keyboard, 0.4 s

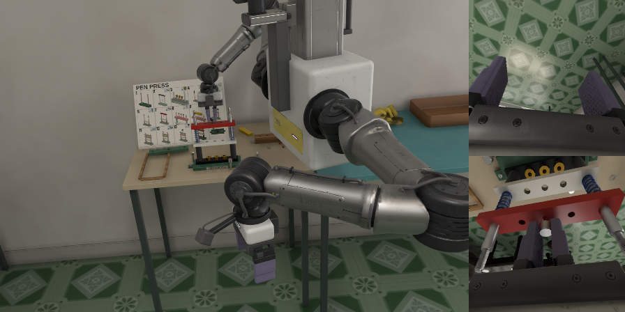R -141 652 1658, 0 99 -14, 100 0 3, 14. L -5 578 701, 0 100 0, -30 0 95, 94. Base. Camera 1628, -4 45 89, 100 8 0

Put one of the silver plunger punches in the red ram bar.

R> f9 w1 x14
